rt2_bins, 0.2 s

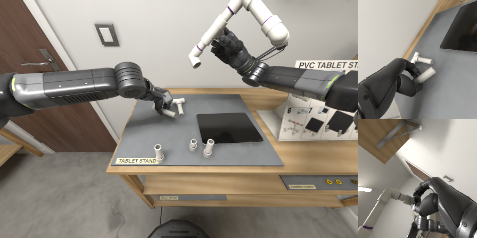R 563 -112 347, -61 69 40, 79 47 39, 19, tips 14 29 124, 23 62 125, 8 64 125, -11 43 56, -22 42 51. L 558 67 74, 9 3 -100, -87 48 -6, 15, tips 15 -33 124, 23 -63 124, 7 -62 125, -10 -43 56, -22 -42 51. Base. Head 0 35. Camera 169 0 411, 71 0 -71, 0 -100 0

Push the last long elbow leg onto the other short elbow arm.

0 128 128 128 128 128 128 245 128 128 128 128 128 128 128 128 128 128 128 128 128 128 128 116 124 128 130 128 100 254 128 128 128 128 128 128 128 129 127 128 128 128 128 128 128 128 128 128 128 128
